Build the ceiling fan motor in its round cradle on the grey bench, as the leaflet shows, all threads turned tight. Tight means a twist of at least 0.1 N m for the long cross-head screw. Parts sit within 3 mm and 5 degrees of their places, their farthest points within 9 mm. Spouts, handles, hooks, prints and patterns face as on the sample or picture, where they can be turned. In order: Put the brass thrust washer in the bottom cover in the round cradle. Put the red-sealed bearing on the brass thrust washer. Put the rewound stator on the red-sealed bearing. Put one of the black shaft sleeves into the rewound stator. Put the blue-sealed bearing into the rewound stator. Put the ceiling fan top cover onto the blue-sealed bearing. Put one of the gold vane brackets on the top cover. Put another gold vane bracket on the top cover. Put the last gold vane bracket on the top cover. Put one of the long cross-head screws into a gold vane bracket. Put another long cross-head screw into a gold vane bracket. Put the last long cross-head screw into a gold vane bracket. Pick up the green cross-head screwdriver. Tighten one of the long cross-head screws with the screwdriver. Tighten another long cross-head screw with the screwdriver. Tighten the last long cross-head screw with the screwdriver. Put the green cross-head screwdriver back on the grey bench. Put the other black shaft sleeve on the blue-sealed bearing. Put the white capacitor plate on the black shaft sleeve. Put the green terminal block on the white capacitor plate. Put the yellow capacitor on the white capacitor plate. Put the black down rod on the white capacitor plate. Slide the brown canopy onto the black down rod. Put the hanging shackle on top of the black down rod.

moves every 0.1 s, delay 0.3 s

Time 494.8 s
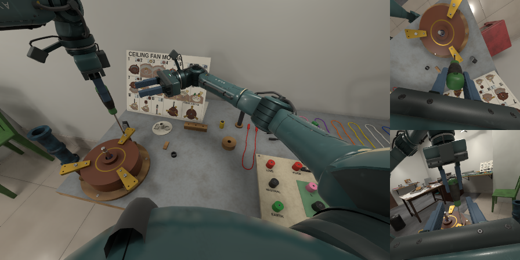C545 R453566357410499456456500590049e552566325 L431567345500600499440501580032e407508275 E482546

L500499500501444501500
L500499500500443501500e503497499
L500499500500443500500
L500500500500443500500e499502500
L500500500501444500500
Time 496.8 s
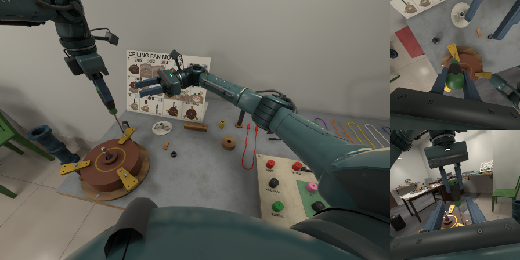C545 R453566357410499456456500590049e552565325 L431567345500600499567499426032e412502274 E482546

L500505500501504500500
L499503500500524500500
L499502500500545500500
L499502500500556500500
L499502500500559500500
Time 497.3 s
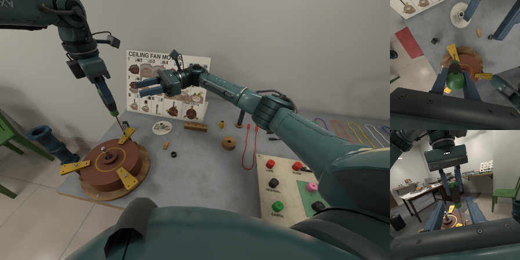C545 R453566357410499456456500590049e552565325 L431569345500600500566500425032e411502274 E482546

L499502500500559500500
R500500500 L499502500500559500500
L499503500500559500500
L499502501500559500500
L499502501500559500500e497506501
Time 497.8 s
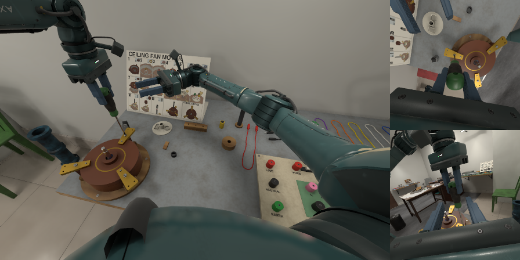C545 R453566357410499456456500590049e552565325 L431569345500600499478499402032e408507275 E482546

L499502501500558500500
L500502501500558500500
L500502502500559500500
L500502502500559500500
L500502501500559500500
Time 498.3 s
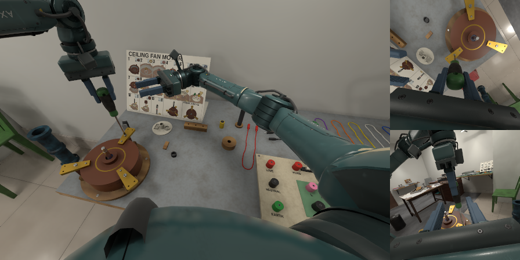C545 R453566357410499456456500590049e552565325 L430569345500600499404500471032e405511275 E482546

L500502501500558500500
L500502501500558500500e499505502
L500502502500558500500
L501502501500558500500
L501502501500559500500
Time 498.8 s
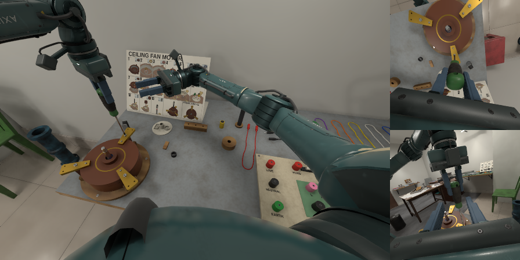C545 R453566357410499456456500590049e552564325 L430569346500600499428500569032e404515276 E482546

L501502501500559500500
L501502501500559500500
L501502500500558500500e498503499
L501502500501558500500
L501502500500558500500
